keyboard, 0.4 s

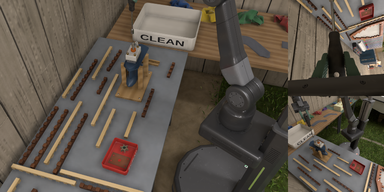R -51 601 1129, -48 66 -57, 76 0 -65, 32. Base. Camera 1115, 0 74 67, 100 0 0

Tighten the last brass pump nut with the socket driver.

> d22 f47 s15 i5 q2 j6 x31
